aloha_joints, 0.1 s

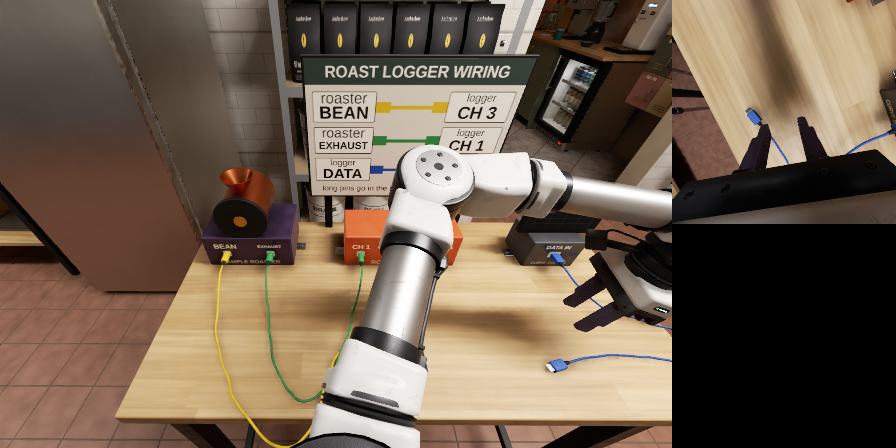R joints 11 108 95 90 72 100 0, 550 -406 85, 5 25 -97, 99 -17 0, 38. Torso joints 627. Base. Camera 255 3 527, 76 3 -65, 4 -100 0
[0.199, 1.893, 1.655, 1.572, 1.250, 1.751, -0.007, 0.34, 0.627, 0.000, 0.000, 0.000]

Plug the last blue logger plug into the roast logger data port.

[0.168, 1.899, 1.654, 1.660, 1.167, 1.711, -0.341, 0.34, 0.627, 0.000, 0.000, 0.000]
